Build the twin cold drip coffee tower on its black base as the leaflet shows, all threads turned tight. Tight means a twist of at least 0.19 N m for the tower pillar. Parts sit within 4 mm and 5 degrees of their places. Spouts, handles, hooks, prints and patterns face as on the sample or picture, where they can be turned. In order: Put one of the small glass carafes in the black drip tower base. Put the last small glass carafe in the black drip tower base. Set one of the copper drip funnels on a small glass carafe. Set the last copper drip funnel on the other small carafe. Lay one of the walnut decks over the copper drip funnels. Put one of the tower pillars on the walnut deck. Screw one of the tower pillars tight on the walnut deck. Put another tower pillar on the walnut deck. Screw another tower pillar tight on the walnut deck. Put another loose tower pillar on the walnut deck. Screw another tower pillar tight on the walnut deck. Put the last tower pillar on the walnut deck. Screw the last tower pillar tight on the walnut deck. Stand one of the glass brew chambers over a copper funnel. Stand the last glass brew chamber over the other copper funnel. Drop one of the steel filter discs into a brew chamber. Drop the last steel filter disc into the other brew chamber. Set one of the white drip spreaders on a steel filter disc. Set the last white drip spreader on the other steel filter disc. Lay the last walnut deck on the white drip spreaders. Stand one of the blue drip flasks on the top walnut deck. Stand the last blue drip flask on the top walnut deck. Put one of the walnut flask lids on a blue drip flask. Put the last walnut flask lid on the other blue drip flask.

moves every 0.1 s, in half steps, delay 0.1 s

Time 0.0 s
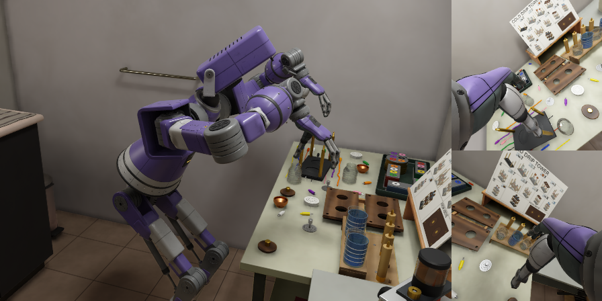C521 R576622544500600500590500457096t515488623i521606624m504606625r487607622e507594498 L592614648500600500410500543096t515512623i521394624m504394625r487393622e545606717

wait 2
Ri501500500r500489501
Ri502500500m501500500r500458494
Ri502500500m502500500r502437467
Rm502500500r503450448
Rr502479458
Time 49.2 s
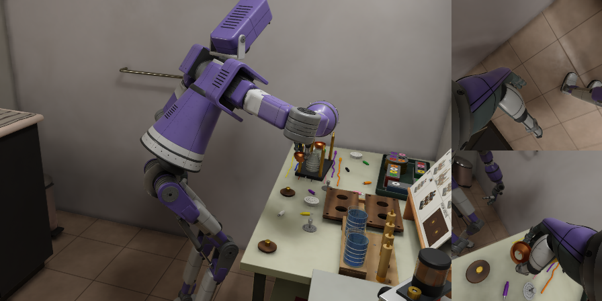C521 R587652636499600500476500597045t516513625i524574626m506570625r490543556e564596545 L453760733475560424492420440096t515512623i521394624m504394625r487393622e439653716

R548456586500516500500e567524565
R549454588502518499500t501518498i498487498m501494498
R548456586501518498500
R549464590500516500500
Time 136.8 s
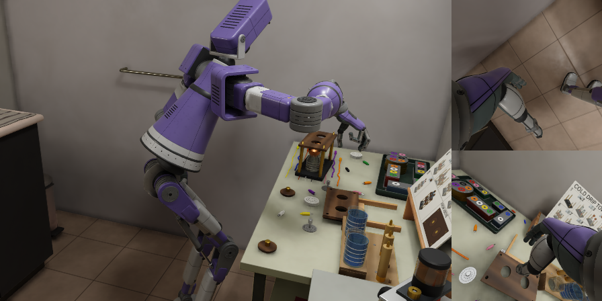C521 R624634606500600500596500473055t515511624i524581625m506582625r490540566e564588545 L453760733475560424492420440096t515512623i521394624m504394625r487393622e439652716

R512516389500506500500e426508462
R512518389e431510467
R511518387500506500500e435512474 Le498502499
R512516389499506498500e442506478
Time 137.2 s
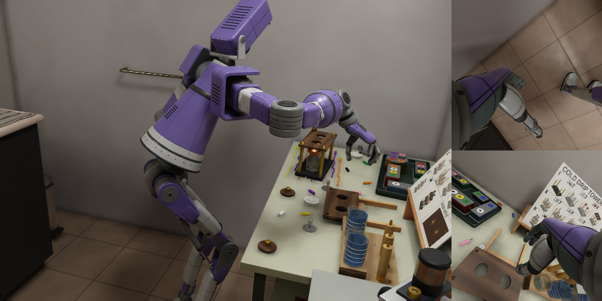C521 R626638583500600500595500470055t515511624i524581625m506582625r490540566e548590537 L453760733475559424492420440096t515512623i521394624m504394625r487393622e439653716

R510518392499506498500e453504486
R510520390498506501500e460504488
R511518387500506500500e467506492
R512516389500506500500e476504494
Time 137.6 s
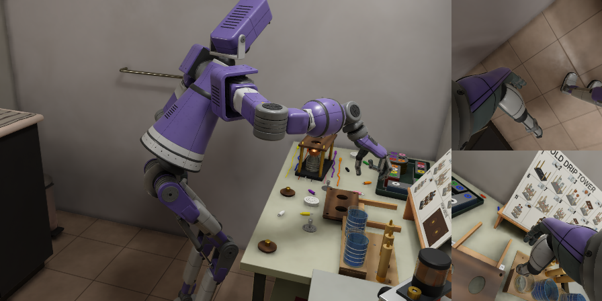C521 R629641560500600500594500466055t515512624i524581625m506582625r490540566e538591534 L453760733475560424492420440096t515512623i521394624m504394625r487393622e439653716

R512516391499506498500e482502496
R510518392499506498500e491500498
R511518394500506500500e498502501
R509514409
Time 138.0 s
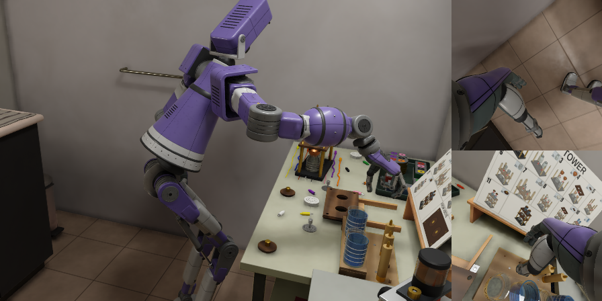C521 R631645537500600501592500462055t515512624i524581625m506582625r490540566e534591533 L453760733475560424492420440096t515512623i521394624m504394625r487393622e440653716

R508512423498504501500
R506508447
R504506468
R500502485
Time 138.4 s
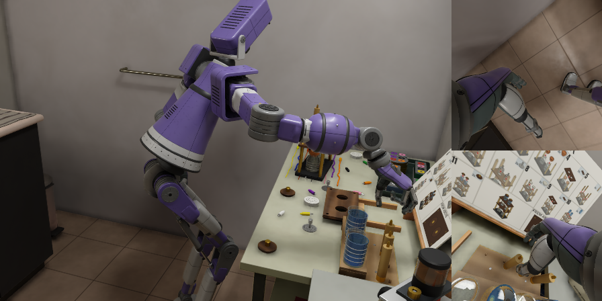C521 R633647521499600500591501460055t515512624i524581625m506582625r490540566e536591533 L453760733475560424492420440096t515512623i521394624m504394625r487393622e439653716

hold
hold
hold
hold
R502514499499500498500t500506500i500495500m500495500
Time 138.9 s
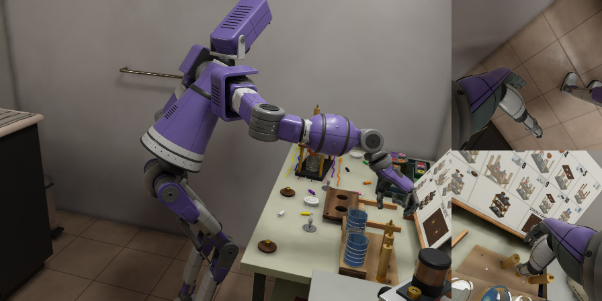C521 R633648519500600500591500459055t515512624i524581625m506582625r490540566e536591533 L453760733475560424492420440096t515512623i521394624m504394625r487393622e439653716

R502530501
R502542501i500495500m500495500
R500546500t500504500i500495500m500495500
R500544500t500504500i500495500m500496500
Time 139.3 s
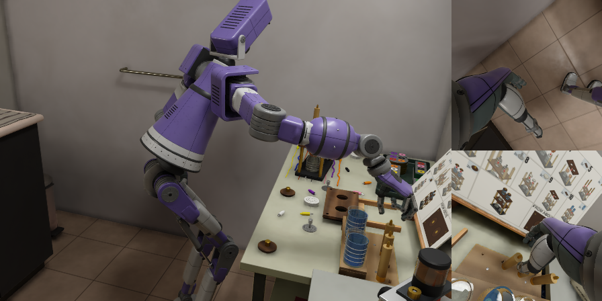C521 R633653519500600500591500459045t515517624i524577625m506577625r490540566e537591533 L453760733475560424492420440096t515512623i521394624m504394625r487393622e439653716

R500542500i500495500m500496500
R500532500t500504500i500495500m500496500
R500524500t500504500i500495500m500496500
R500512500t500504500i500495500m500496500
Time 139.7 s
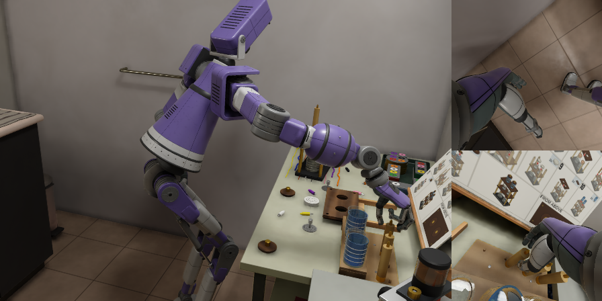C521 R633661519500600500591500459035t515521624i524570625m506571625r490540566e539591534 L453760733475560424492420440096t515512623i521394624m504394625r487393622e439653716

Rt500504500i500495500m500496500
Rt500504500i500495500m500496500
Rt500504500i500495500m500496500
Rt500504500i500495500m500496500
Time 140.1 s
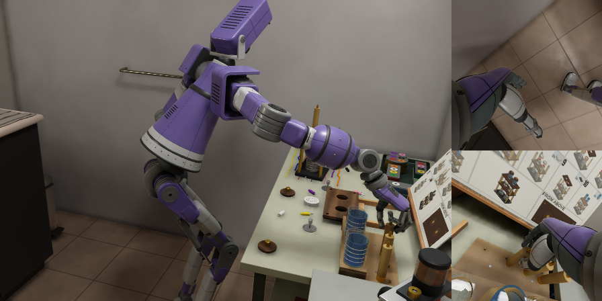C521 R633663519501600500591499459025t515526624i524564625m506566625r490540566e539591534 L453760733475560424492420440096t515512623i521394624m504394625r487393622e439653716

Rt500504500i500494500m500496500
Rt500499500i500500499m500496500
Rt500504499i499497499m500499500
R500500500t501512497i499495498m500497498r500500499
